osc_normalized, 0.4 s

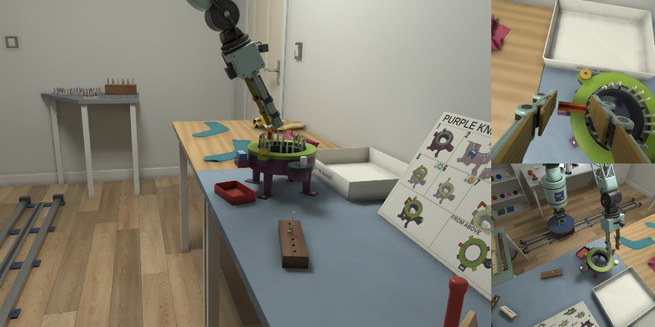R 1114 27 952, 48 0 -88, 0 -100 0, 60. Camera 707 -1201 1177, 25 93 -28, 97 -25 2

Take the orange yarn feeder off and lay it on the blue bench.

[0.001, 0.003, -0.030, 0.005, -0.002, -0.001, 0.55]
